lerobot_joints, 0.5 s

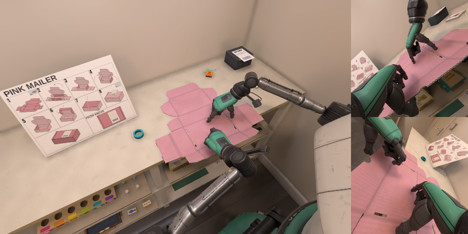R joints 60 49 -42 96 85 -72 -37, 558 -182 13, 0 0 -100, 39 92 0, 71, tips 16 -12 123, 15 104 124, 6 44 75, -10 40 66, -21 39 60. L joints 60 22 -73 125 2 -91 65, 461 -62 23, 29 -6 -95, -92 24 -30, 31, tips 17 -14 108, 16 -77 107, 6 -44 74, -10 -40 66, -21 -39 60. Torso joints 150. Base. Camera 226 261 678, 54 -33 -77, -57 -82 -5
{"right_j1.pos": 60.0, "right_j2.pos": 49.5, "right_j3.pos": -42.0, "right_j4.pos": 95.7, "right_j5.pos": 85.1, "right_j6.pos": -72.2, "right_j7.pos": -36.8, "right_grip.pos": 74, "right_thumb_x.pos": 16.4, "right_thumb_y.pos": -11.9, "right_thumb_z.pos": 122.7, "right_index_x.pos": 14.9, "right_index_y.pos": 104.5, "right_index_z.pos": 124.0, "right_middle_x.pos": 5.9, "right_middle_y.pos": 43.7, "right_middle_z.pos": 74.6, "right_ring_x.pos": -9.7, "right_ring_y.pos": 40.2, "right_ring_z.pos": 66.3, "right_little_x.pos": -21.0, "right_little_y.pos": 38.9, "right_little_z.pos": 60.0, "left_j1.pos": 60.1, "left_j2.pos": 22.1, "left_j3.pos": -73.1, "left_j4.pos": 124.6, "left_j5.pos": 1.9, "left_j6.pos": -90.5, "left_j7.pos": 65.3, "left_grip.pos": 32, "left_thumb_x.pos": 16.9, "left_thumb_y.pos": -14.4, "left_thumb_z.pos": 107.9, "left_index_x.pos": 16.1, "left_index_y.pos": -77.4, "left_index_z.pos": 107.1, "left_middle_x.pos": 6.0, "left_middle_y.pos": -43.6, "left_middle_z.pos": 74.0, "left_ring_x.pos": -9.7, "left_ring_y.pos": -40.2, "left_ring_z.pos": 66.2, "left_little_x.pos": -21.2, "left_little_y.pos": -39.0, "left_little_z.pos": 59.7, "t1.pos": 149.7, "forward.pos": 0.0, "left.pos": 0.0, "turn_left.pos": 0.0}

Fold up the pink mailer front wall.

{"right_j1.pos": 59.3, "right_j2.pos": 49.2, "right_j3.pos": -42.8, "right_j4.pos": 94.8, "right_j5.pos": 84.5, "right_j6.pos": -72.1, "right_j7.pos": -37.4, "right_grip.pos": 58, "right_thumb_x.pos": 18.0, "right_thumb_y.pos": -7.0, "right_thumb_z.pos": 123.2, "right_index_x.pos": 16.8, "right_index_y.pos": 91.6, "right_index_z.pos": 127.2, "right_middle_x.pos": 6.0, "right_middle_y.pos": 43.7, "right_middle_z.pos": 74.6, "right_ring_x.pos": -9.8, "right_ring_y.pos": 40.2, "right_ring_z.pos": 66.2, "right_little_x.pos": -20.8, "right_little_y.pos": 39.0, "right_little_z.pos": 60.0, "left_j1.pos": 67.7, "left_j2.pos": 14.8, "left_j3.pos": -63.3, "left_j4.pos": 109.6, "left_j5.pos": 19.7, "left_j6.pos": -91.5, "left_j7.pos": 55.7, "left_grip.pos": 29, "left_thumb_x.pos": 14.8, "left_thumb_y.pos": -17.5, "left_thumb_z.pos": 105.8, "left_index_x.pos": 16.0, "left_index_y.pos": -77.2, "left_index_z.pos": 107.2, "left_middle_x.pos": 6.0, "left_middle_y.pos": -43.7, "left_middle_z.pos": 74.4, "left_ring_x.pos": -9.7, "left_ring_y.pos": -40.2, "left_ring_z.pos": 65.4, "left_little_x.pos": -20.9, "left_little_y.pos": -39.3, "left_little_z.pos": 59.6, "t1.pos": 148.3, "forward.pos": 0.1, "left.pos": 0.0, "turn_left.pos": 0.0}
